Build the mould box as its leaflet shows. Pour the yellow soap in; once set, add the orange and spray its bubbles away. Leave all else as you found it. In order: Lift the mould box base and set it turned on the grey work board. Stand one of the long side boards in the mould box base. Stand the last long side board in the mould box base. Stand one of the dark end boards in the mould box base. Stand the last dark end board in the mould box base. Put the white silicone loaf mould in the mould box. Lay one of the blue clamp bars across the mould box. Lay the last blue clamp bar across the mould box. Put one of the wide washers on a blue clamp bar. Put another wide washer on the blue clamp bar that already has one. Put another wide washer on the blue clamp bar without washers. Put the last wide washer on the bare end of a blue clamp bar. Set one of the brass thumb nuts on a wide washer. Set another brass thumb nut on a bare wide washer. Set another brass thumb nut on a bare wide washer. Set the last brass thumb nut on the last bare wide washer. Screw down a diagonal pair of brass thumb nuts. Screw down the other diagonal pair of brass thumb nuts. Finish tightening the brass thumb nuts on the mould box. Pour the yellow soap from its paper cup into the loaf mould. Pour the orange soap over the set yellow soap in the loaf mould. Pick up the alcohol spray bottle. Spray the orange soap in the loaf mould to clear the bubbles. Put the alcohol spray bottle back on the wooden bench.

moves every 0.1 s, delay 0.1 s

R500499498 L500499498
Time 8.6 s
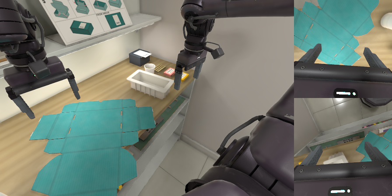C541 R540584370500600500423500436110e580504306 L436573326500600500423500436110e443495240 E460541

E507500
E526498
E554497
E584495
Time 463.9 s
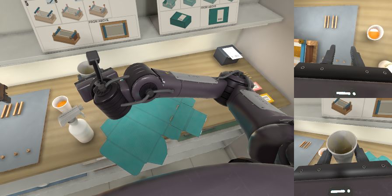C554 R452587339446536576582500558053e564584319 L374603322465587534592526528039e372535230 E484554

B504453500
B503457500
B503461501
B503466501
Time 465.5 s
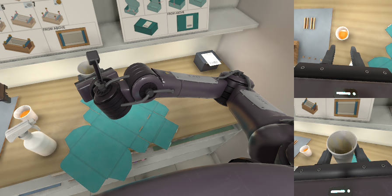C554 R452587340446536576582500558053e565584319 L374603323465587534592526529039e373535231 E484554

hold
hold
R509502505500501500500 L501499499
R519505512500502500500
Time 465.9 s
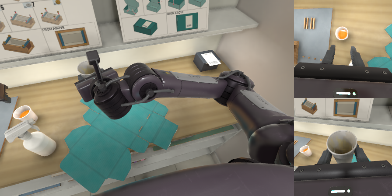C554 R452587340446536576582500558053e564584319 L374603322465587534592526528039e373535230 E484554

R529508518500504500500
R536512522500505500500
R539514523500505500500
R540515523500505500500
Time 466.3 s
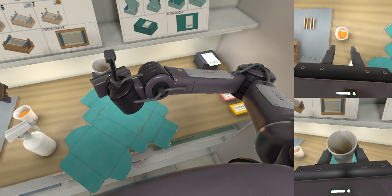C554 R463591347450536579585500553053e577576320 L374603323465587534592526528039e373535231 E484554

R540516523500505500500
R540516523501506500500
R540517522501506500500
R541518521500506500500
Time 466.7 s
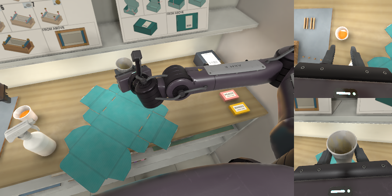C554 R480598358457536583589500546053e592560316 L374603322465587534592526528039e373535230 E484554

R542519520500506500500
R541520519500507500500
R541519519500507500500
R541519519500507500500
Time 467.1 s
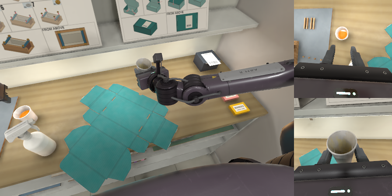C554 R498607367465536587593500538053e601555310 L374603323465587534592526528039e372535230 E484554

R541520518501507500500
R541521516501508500500
R542521516500508500500e510509490
R543520516500508500500
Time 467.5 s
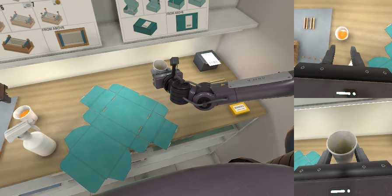C554 R516616376475535590596500527053e607556305 L374603323465587534592526528039e372535230 E484554

R543520514500509500500
R542520513501509500500e506511491
R543521512501509500500e505509492
R544520511500510500500
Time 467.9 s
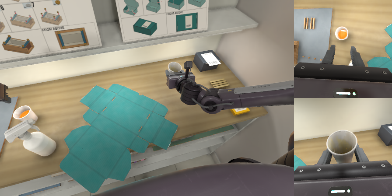C554 R535625383487535593599500514053e611560300 L374603323465587534592526528039e372535230 E484554

R543519510500510500500
R544521508500510500500
R545520506501510500500
R545519505501510500500
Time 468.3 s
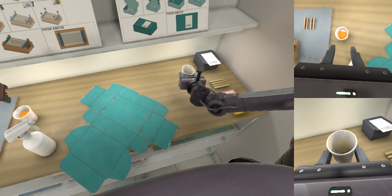C554 R554634388501535594600500500053e613562297 L374603323465587534592526528039e372535230 E484554

R545518504500510500500
R544518502500509500500
R538516501500507500500
R529515500500505500500
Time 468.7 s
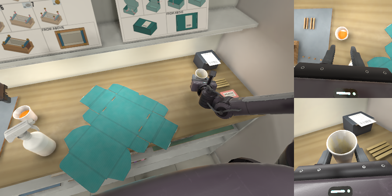C554 R574643390514534593599500485053e614564295 L374603323465587534592526528039e372535230 E484554

R516516499500503500500
R505517499
R501514499500501500500
R500511499
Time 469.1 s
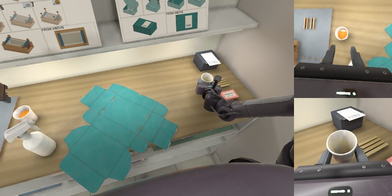C554 R582651390519534592598500480053e612567296 L374603323465587534592526528039e372535231 E484554

R500508499
R500506499
R500503498
hold
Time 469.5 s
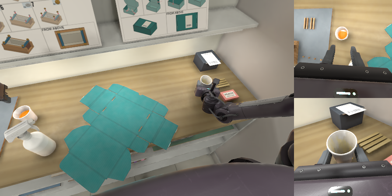C554 R582655390519534592598500479053e610569298 L374603323465587534592526528039e372535230 E484554

hold
hold
hold
R500500499500500500540
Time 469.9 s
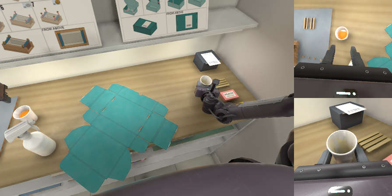C554 R582655390519534592598500479053e610569298 L374603323465587534592526528039e372535231 E484554

R500500499500500500540
R500500499500500500540
R500499499500500500539
hold
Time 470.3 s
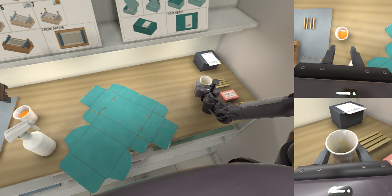C554 R582655390519534592598500479071e610570298 L374603323465587534592526528039e372535231 E484554

hold
hold
R499497493
R497494484
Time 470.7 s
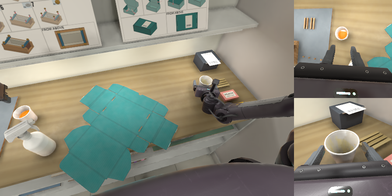C554 R582655390519534592598500479096e610569298 L374603323465587534592526528039e372535230 E484554

R495491476
R494488471e508499489
R495488470e509500487
R495489473e506499492
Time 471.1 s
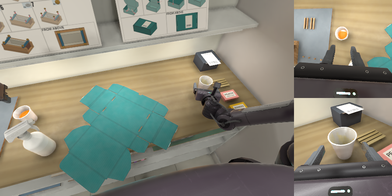C554 R580652381519535592598500479096e613568294 L374603323465587534592526528039e372535230 E484554

R494485482501503499500
R493479494502508498500
R492473506502512498500
R490466515501514499500
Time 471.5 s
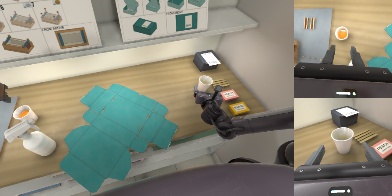C554 R578645373525533591597499474096e614568293 L374603323465587534592526528039e372535231 E484554

R489458518501514499500
R489453516500514500500
R489450510500513501500
R490448503500512501500
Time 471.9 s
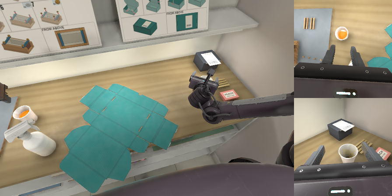C554 R573628381544532584589498454096e611567298 L374603323465587534592526528039e372535230 E484554

R492450497500512501500
R494454492500511501500
R497464491500510501500
R500475492500508501500
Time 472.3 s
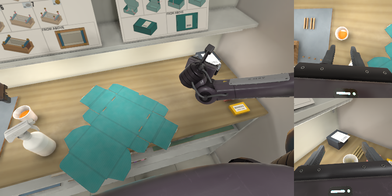C554 R569606381557533575580499439096e608557304 L374603322465587534592526528039e372535230 E484554

R500486495
hold
R501499498500501500500
hold
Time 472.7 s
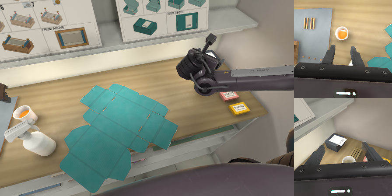C554 R569599379562534571575500434096e608555304 L374603323465587534592526528039e372535230 E484554

hold
hold
B500501500
B500505500
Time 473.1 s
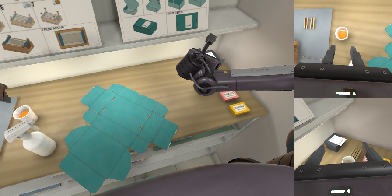C554 R569599379563534570575500433096e607555304 L374603322465587534592526528039e372535230 E484554

B499509500
B499514500
B498518500
B498522500
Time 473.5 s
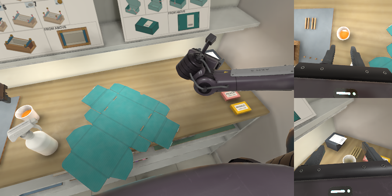C554 R569599379563534570575500433096e606555304 L374603322464587534592526528039e372535230 E484554

R499499498 B498526500
B498530500
B497533500
B497536500
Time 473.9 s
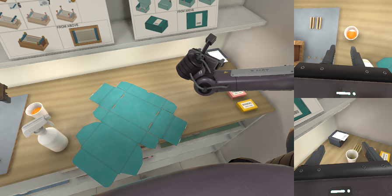C554 R569599379563534570575500433096e607555304 L374603322465587534592526528039e372535230 E484554

B496540500
B496544500
B496547500
B496550500
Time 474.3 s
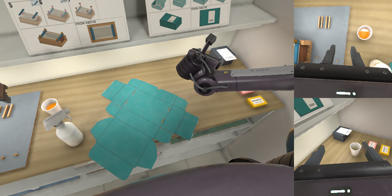C554 R569599379563534570575500433096e607555304 L374603322465587534592526528039e372535230 E484554

B496553500
B495556499
B495558499
B495560500
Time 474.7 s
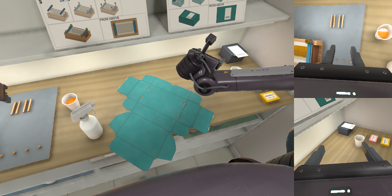C554 R569599379563534570575500433096e607555304 L374603322465587534592526528039e372535230 E484554

B495561501
B494563500
B494565500
B494566500
